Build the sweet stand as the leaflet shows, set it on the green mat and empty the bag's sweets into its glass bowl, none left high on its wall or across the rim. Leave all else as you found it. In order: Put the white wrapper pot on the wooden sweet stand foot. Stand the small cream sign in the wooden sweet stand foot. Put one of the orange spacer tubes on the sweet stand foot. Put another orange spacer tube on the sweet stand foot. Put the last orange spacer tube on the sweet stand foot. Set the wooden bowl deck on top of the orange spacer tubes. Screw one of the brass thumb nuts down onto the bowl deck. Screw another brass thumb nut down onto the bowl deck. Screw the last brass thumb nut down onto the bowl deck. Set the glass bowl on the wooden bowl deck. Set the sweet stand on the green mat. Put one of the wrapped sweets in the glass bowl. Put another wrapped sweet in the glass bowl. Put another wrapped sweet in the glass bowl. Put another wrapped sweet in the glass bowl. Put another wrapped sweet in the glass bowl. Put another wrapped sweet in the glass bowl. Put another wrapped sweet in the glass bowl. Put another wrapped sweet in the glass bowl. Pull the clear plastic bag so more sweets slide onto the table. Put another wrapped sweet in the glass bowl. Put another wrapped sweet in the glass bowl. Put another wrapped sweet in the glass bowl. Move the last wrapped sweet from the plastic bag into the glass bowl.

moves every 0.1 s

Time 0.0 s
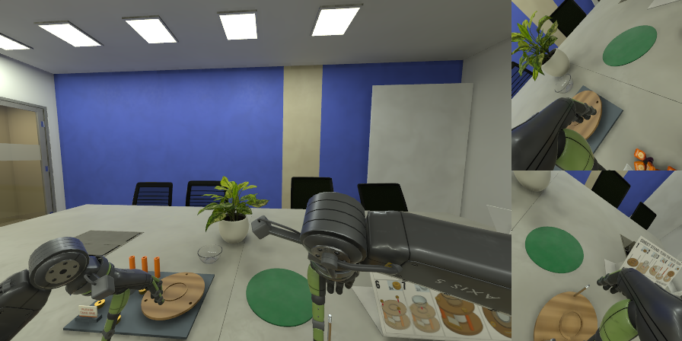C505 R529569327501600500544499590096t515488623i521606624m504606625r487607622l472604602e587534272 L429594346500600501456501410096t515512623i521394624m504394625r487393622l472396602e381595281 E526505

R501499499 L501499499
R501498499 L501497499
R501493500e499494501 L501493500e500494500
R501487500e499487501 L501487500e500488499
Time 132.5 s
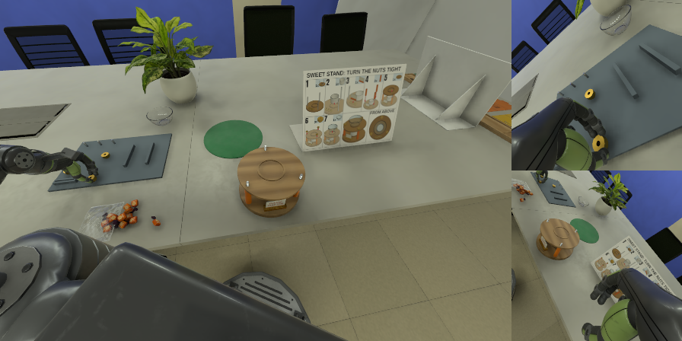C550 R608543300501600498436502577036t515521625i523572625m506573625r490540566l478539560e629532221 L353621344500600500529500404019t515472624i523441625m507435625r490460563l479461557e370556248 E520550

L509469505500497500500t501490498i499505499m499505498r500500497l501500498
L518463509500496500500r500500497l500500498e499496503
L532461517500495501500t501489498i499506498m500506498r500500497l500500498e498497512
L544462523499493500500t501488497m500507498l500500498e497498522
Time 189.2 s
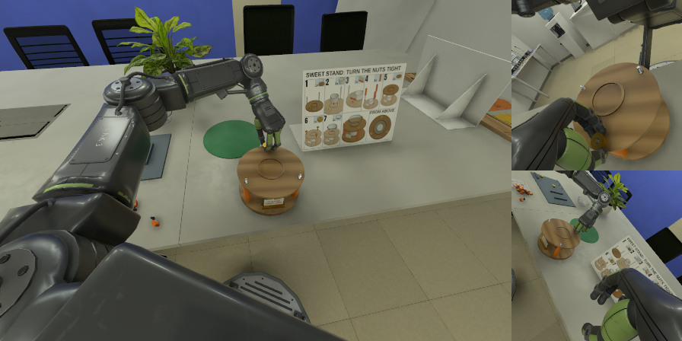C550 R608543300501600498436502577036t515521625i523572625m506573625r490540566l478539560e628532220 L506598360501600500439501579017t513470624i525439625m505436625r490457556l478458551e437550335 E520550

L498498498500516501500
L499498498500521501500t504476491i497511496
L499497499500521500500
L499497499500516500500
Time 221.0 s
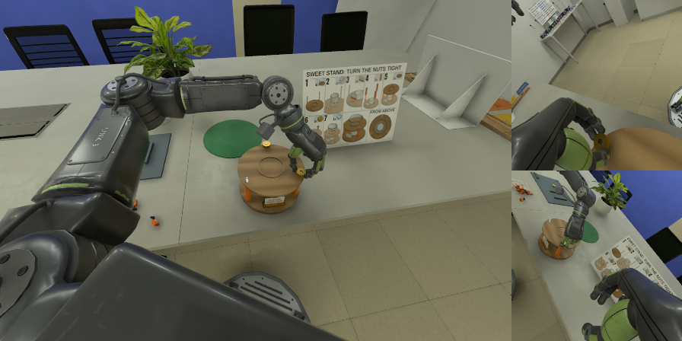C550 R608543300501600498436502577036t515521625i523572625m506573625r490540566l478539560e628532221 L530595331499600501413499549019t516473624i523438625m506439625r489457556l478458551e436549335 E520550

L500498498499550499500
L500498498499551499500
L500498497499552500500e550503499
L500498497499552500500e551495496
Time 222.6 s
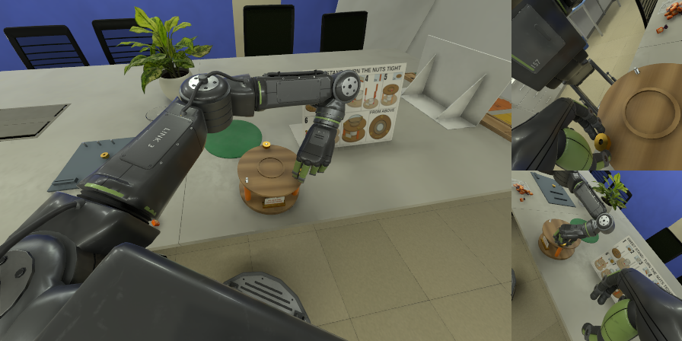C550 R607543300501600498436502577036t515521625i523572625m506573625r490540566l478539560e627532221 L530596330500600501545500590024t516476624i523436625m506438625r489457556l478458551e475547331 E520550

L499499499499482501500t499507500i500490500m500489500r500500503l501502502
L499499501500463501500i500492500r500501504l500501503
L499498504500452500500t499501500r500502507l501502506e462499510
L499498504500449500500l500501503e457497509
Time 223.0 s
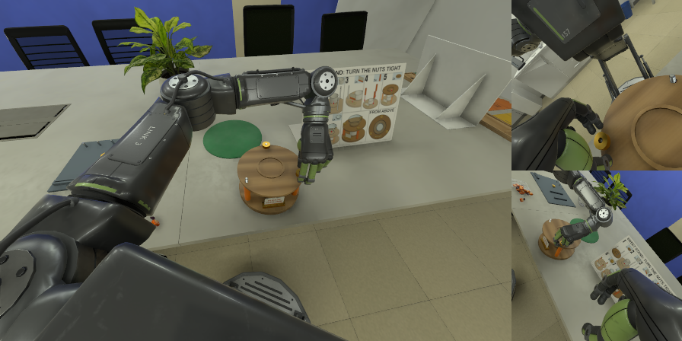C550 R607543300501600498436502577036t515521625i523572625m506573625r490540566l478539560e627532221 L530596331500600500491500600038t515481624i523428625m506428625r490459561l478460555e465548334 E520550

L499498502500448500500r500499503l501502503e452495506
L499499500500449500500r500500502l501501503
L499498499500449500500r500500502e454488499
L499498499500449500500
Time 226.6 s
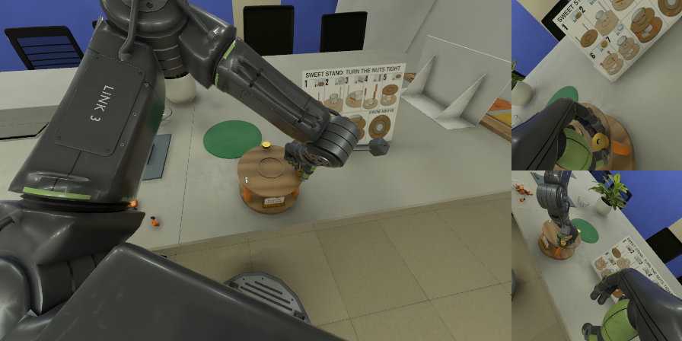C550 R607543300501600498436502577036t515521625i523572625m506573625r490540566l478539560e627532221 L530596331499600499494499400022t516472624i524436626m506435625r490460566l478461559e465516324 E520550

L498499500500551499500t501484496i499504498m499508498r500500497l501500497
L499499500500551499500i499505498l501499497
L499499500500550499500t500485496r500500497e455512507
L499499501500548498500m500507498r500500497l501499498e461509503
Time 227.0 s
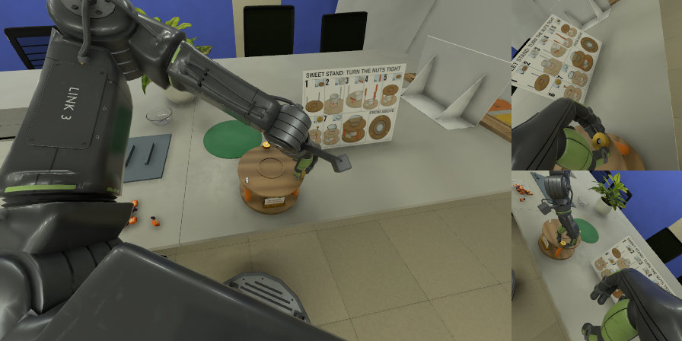C550 R607543300501600498436502577036t515521625i523572625m506573625r490540566l478539560e628532221 L530596331499600500428499431019t517471624i523437625m505436625r490460562l479460556e446519328 E520550

L499498501500542498500t499486496l500500498e473503499
L499498501499536499500r500500497l500500498
L499498501500533499500
L500498502500531498500r500499497l500499498e486527509
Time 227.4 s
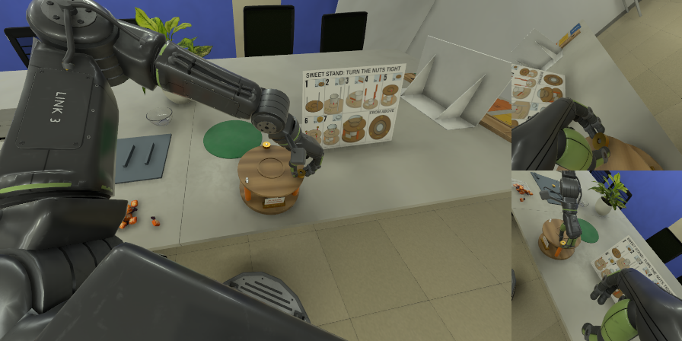C550 R608543300501600498436502577036t515521625i523572625m506573625r490540566l478539560e628532221 L530596330499600501403499477019t517471624i523437625m506437625r490460559l479460554e437522328 E520550

L500498502499532498500e487545514
L500498501499533499500e492554515
L500498501499537499500t498486496r500499498l500499498e501558513
L500498502499542499500e513552510
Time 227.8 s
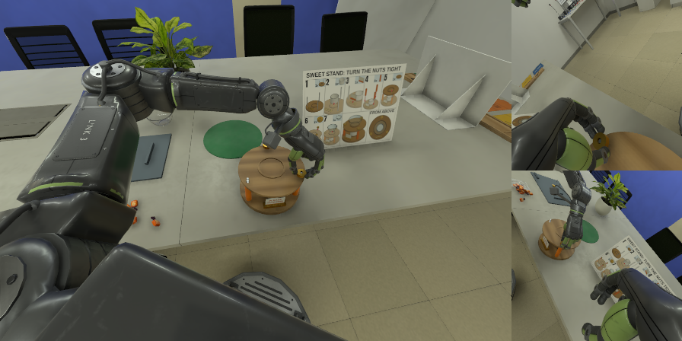C550 R608543300501600498436502577036t515521625i523572625m506573625r490540566l478539560e628532221 L530596331499600500404499529019t517471624i523436625m506437626r490459557l478459552e434542334 E520550

L500498501499548499500
L500498500500550499500
L500498500499551499500t497487496m500507497r500498499
L500498500499551500500e549506500
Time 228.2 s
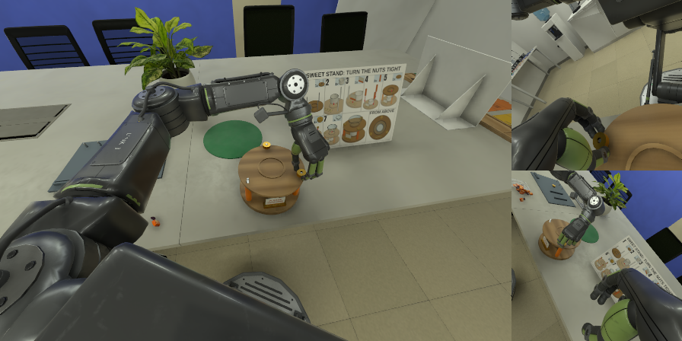C550 R608543300501600498436502577036t515521625i523572625m506573625r490540566l478539560e628532221 L530597331500600501441499581019t517470624i524436625m506436626r490458556l478458551e448554336 E520550

Re500500501 L500499499499551500500e551496496
L500499499500551499500
L500499498499551499500e548493490
L500499498499551500500e547482487
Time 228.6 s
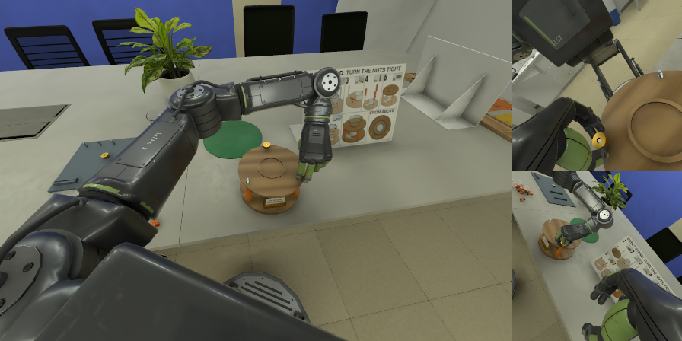C550 R608543300501600498436502577036t515521625i523572625m506573625r490540566l478539560e628532220 L530597331501600500521500598019t516470624i523436625m506436625r490457555l478458551e467553333 E520550

L500499498500541501500e535478487
L500498498500520501500
hold
L499499498500501500500
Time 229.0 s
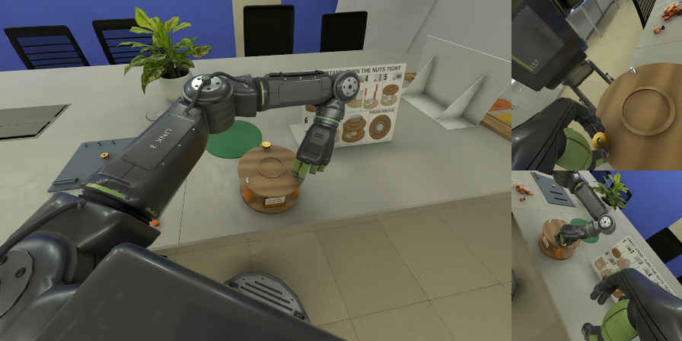C550 R607543300501600498436502577036t515521625i523572625m506573625r490540566l478539560e627532221 L530596331500600500546500589019t516470624i524436625m506436625r490457555l478458551e476547331 E520550

hold
hold
Lt499493498i500503499m500504498
L500499498499499500500t499500500i500501500m500501500
L500499498499498500500t500502500i500498500m500498500
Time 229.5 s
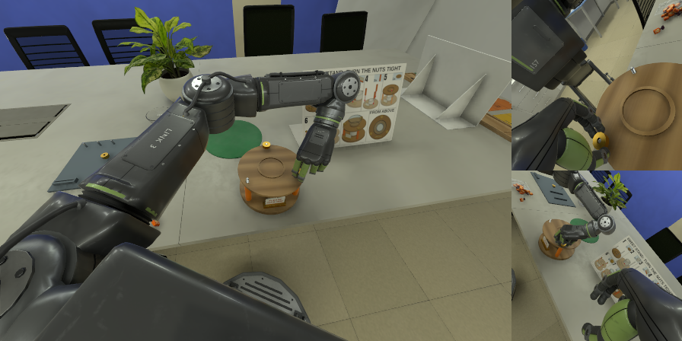C550 R607543300501600498436502577036t515521625i523572625m506573625r490540566l478539560e628532221 L530596331500600500546500589021t516472624i524436625m506436626r490457555l478458551e476547331 E520550

L500499498500494500500t500504500i500495500m500496500
L500499499500477500500t499507500i500491500m500491500r500501502l500501501e485499505
L499499500500460501500t499507500i500492500r500504504l501503503
L498498502500451501500t499505500i500496500m500495500r500501505l501502505
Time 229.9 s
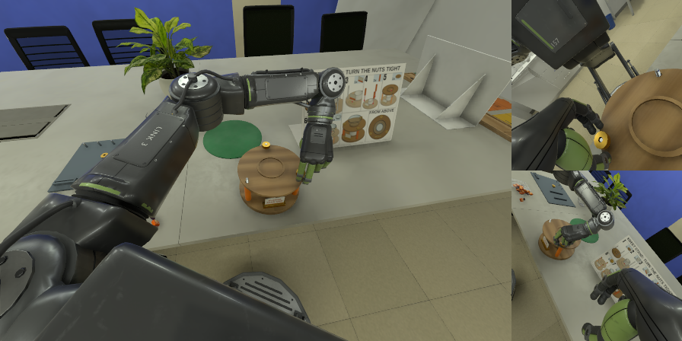C550 R607543300501600498436502577036t515521625i523572625m506573625r490540566l478539560e627532221 L531596331499600500507500600036t515479624i524427625m506427626r490459558l478461553e469547333 E520550

L498499501500448500500t500502500r500501503e453497509
L499498501500448500500r500500506
L499498500500449500500l500499503
L499498499500448500500r500501505e454487499
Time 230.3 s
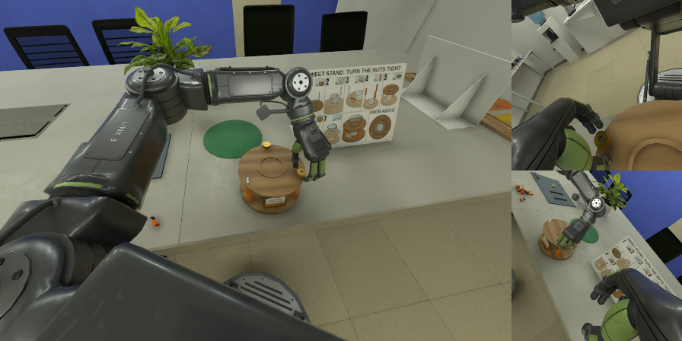C550 R607543300501600498436502577036t515521625i523572625m506573625r490540566l478539560e628532221 L531596331499600501437499577038t515480624i524427625m506427625r490460564l478460557e450545335 E520550

L498498499500449500500l500500503
L498498500500453500500e469472492
L498499499500455499500
L499499499500461499500e490460487
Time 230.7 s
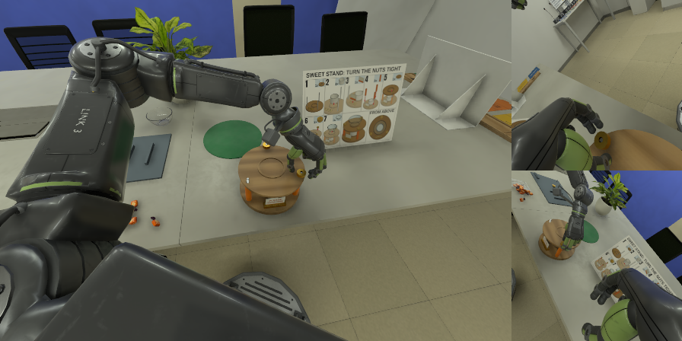C550 R608543300501600498436502577036t515521625i523572625m506573625r490540566l478539560e628532220 L531596331499600500402499519038t515480624i524427625m506427625r490460566l478461559e436534332 E520550

L499499499500467499500
L499499499500471500500e513452481
L499499499500472501500
L498499499500473501500e525456477
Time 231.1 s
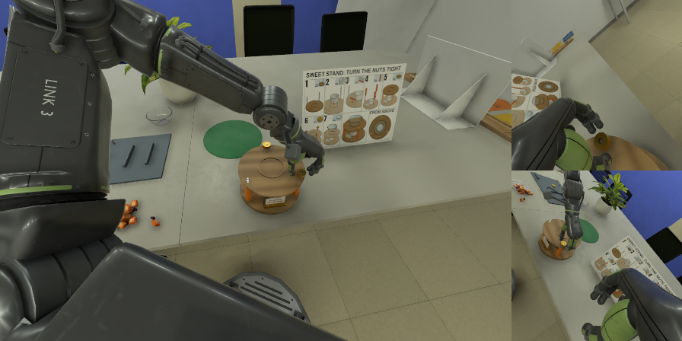C550 R608543300501600498436502577036t515521625i523572625m506573625r490540566l478539560e628532221 L531596332499600500403499476038t515480624i524427625m506427625r490460566l478461559e441514324 E520550

L498499499500474500500e517476486
L498499499500474500500e507497498
L499499500500473500500e503512508
L500499500500465500500e509516511
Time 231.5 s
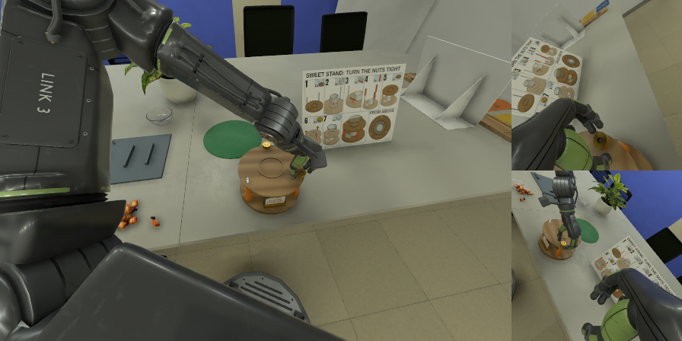C550 R607543300501600498436502577036t515521625i523572625m506573625r490540566l478539560e628532221 L531596332499600499420499440038t515480624i524427625m506427625r490460566l478461559e445510322 E520550

L500499500501455500500
L500499498501450501500
L501498498501449501500e544503498
L500499499500449501500e540518505
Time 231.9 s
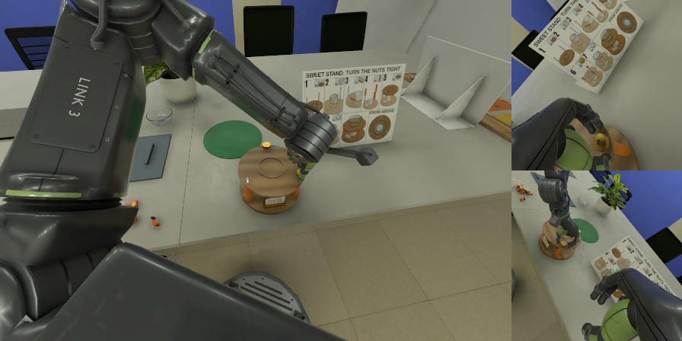C550 R608544300501600498436502577036t515521625i523572625m506573625r490540566l478539560e627532221 L531596332500600500480500402038t515480624i524427625m506427625r490460566l478461559e458512323 E520550

L498500499500448501500
L498501499500449501500
L499500498500451501500
L499499497500468501500
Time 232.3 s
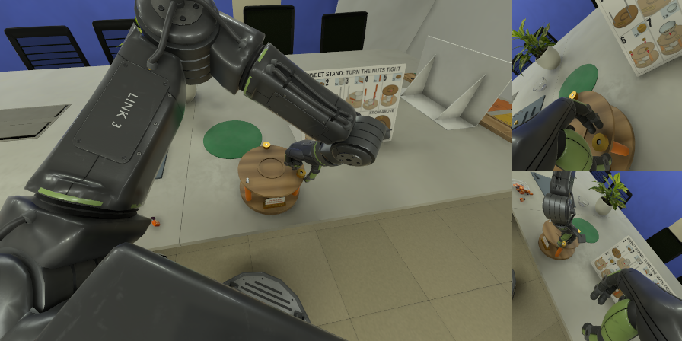C550 R607544300501600498436502577036t515521625i523572625m506573625r490540566l478539560e627532221 L531596332500600500549500413038t515480624i524427625m506427625r490460566l478461559e474518322 E520550

L499499498
L498499500500498500500
L498500500
hold
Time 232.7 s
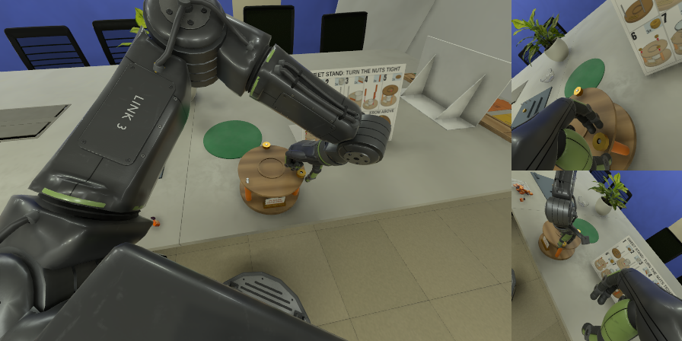C550 R607544300501600498436502577036t515521625i523572625m506573625r490540566l478539560e628532221 L531597332500600500553500415038t515480624i524427625m506427625r490460566l478461559e476519322 E520550

hold
hold
L499499499500501500500t500495500i500504501m500505500
L499499499
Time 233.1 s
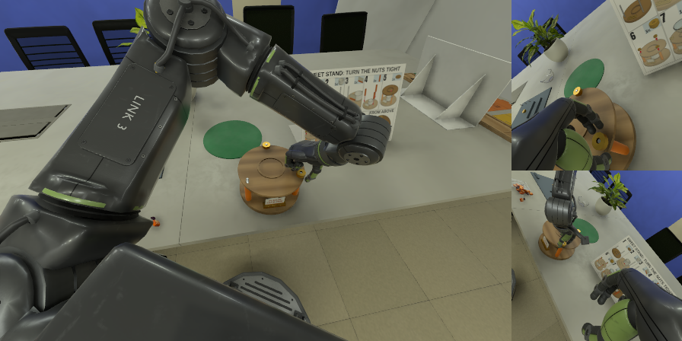C550 R607544300501600498436502577036t515521625i523572625m506573625r490540566l478539560e627532221 L531597331499600500553500415036t515479624i524428625m506428625r490460566l478461559e476519322 E520550

L499499499500502500500t500495500i500504500m500505500
L499499499500502500500t500496500i500506500m500505500
L499499500500502500500t500496500i500506500m500505500
L499499500500505499500t499496500i500505500m500505500
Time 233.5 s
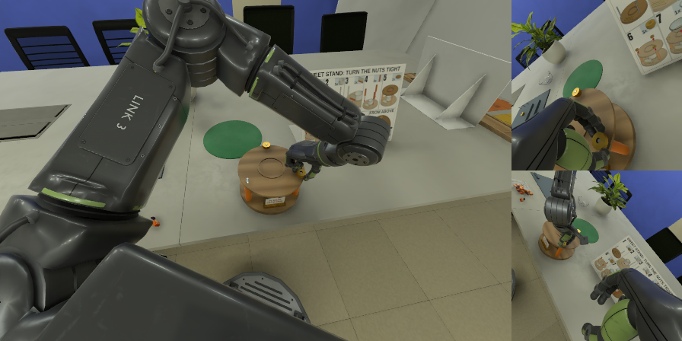C550 R607544300501600498436502577036t515521625i523572625m506573625r490540566l478539560e627532221 L531597331499600500550500413023t516473624i524435626m506434626r490460566l478461559e476519322 E520550

L499499499500522499500t499496500i500506500m501500500
L498498499500540499500t500498499i500503499m500502499e472492505
L498498499500549499500t500494498i499504499m500505498r500500498l501500499
L497499499500551500500t500490497i499505498m500507497r500500497l501500497
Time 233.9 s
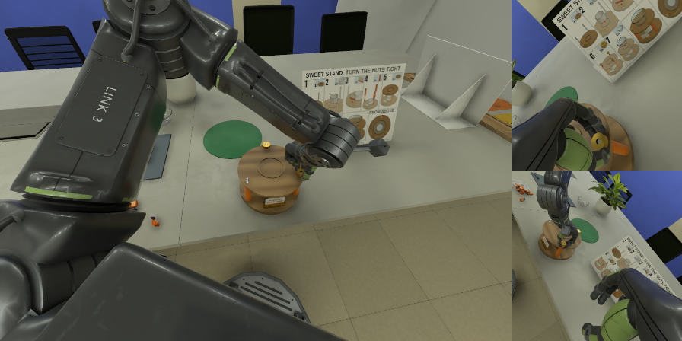C550 R607543300501600498436502577036t515521625i523572625m506573625r490540566l478539560e627532221 L531596331500600500494500400020t517472624i524437626m506435625r490460565l479461559e465517324 E520550

L497499499500551499500t499488497e453504510
L497498500499551499500t499487497i499506498m500507498r500500497
L497498500499550499500t499487496i499506498r500500497l500500498e454509505
L497498500500548499500t498487496m499507497l500500498
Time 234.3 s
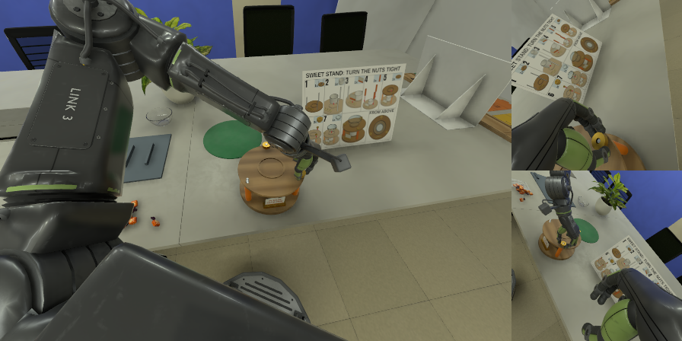C550 R607544300501600498436502577036t515521625i523572625m506573625r490540566l478539560e628532221 L531597331499600499434499425019t517471624i524438625m506436626r490460562l479460556e445520328 E520550

L498498500500542499500r500500497l500499498e473504500
L498498501500536499500
L498498501500532499500t498489497m500508497r500500497l500499498
L499498502500531498500e486526508
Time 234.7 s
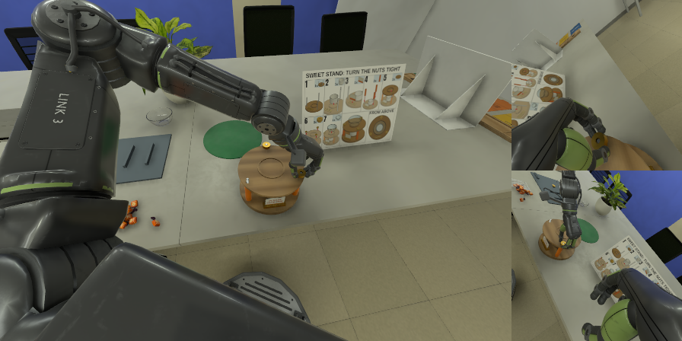C550 R607544300501600498436502577036t515521625i523572625m506573625r490540566l478539560e628532221 L530597331499600501403499477019t517470624i524438625m506435625r491460559l479459553e437523329 E520550

L499497502499531499500e487543513
L499497502499531499500t498488496r499499499l500499498e491550513
L500498501499536499500e500555512
L499498501499542499500e513552510
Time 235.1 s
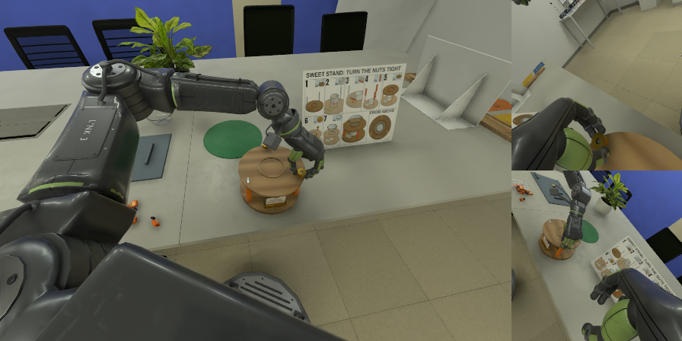C550 R608543300501600498436502577036t515521625i523572625m506573625r490540566l478539560e628532221 L531597331499600500404499527019t517471624i524438625m506436625r490460557l478458551e434542334 E520550

L499497501499547499500t497488496r500499499
L500498500499550499500
L500498500499551499500
L500497499499551499500r500498499
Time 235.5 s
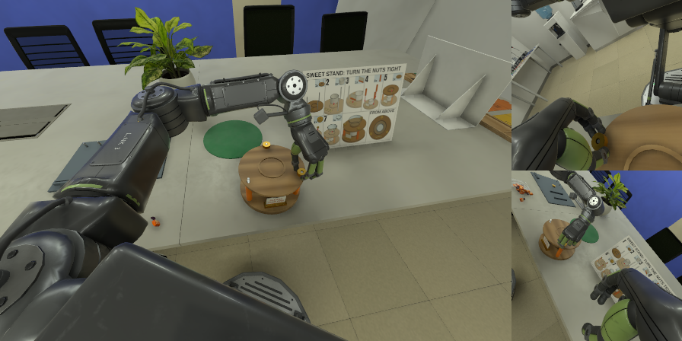C550 R608543300501600498436502577036t515521625i523572625m506573625r490540566l478539560e628532220 L530597331500600500447500585019t516471624i524438625m506436625r490459556l478458551e447554336 E520550

L501498499500552500500e552497497
L501498499500552500500
Re499499500 L501498498500551500500e551491490
L501498498499551500500e548483487
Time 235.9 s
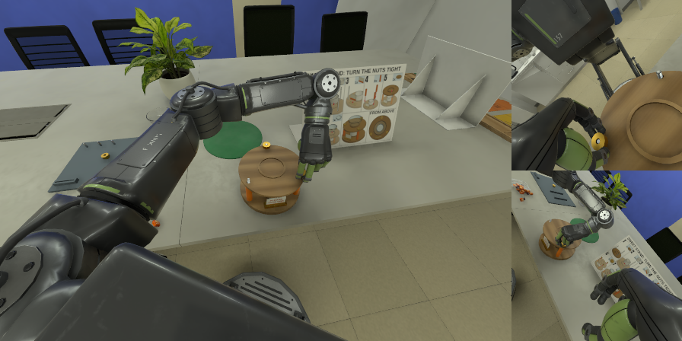C550 R608544300501600498436502577036t515521625i523572625m506573625r490540566l478539560e628532220 L530597332500600501519500598019t516471624i524438625m506436625r490457556l478458551e467553333 E520550

L501498498499542500500e538478487
L501498497500522500500
hold
L499498498500501500500
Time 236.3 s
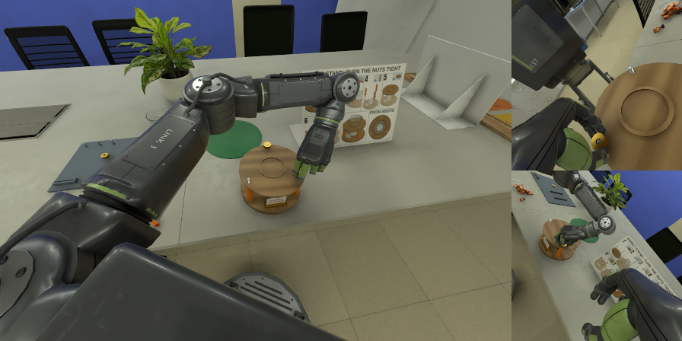C550 R607543300501600498436502577036t515521625i523572625m506573625r490540566l478539560e627531220 L530597332500600500546500589019t516471624i524439625m506436625r490457556l478458551e476547330 E520550

hold
L500498498
Lt499493498i499502499m500504498
L500498498500499500500t500499500i500501500m500501500
Lt500502500i500498500m500498500
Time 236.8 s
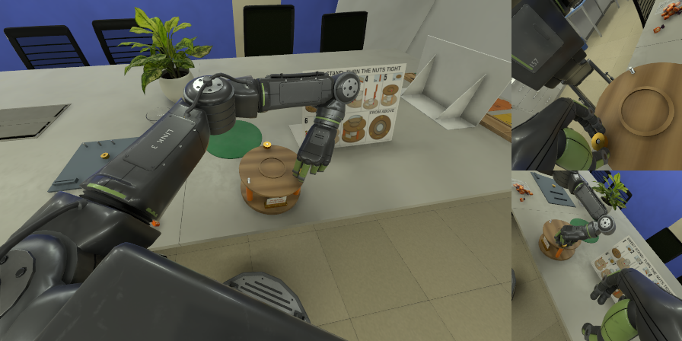C550 R607543300501600498436502577036t515521625i523572625m506573625r490540566l478539560e627531220 L531597331500600500546500589020t516472624i524438625m506436625r490457556l478458551e476547330 E520550

L499498498500498500500t500504500i500496500m500496500
L500498499500488500500t499507500i500490500m500492500r500501502l500501501
L500499500500470501500t499508500i500490500r500501504l500502504e480500506
L499499501500455501500t499504500i500493500l500501503
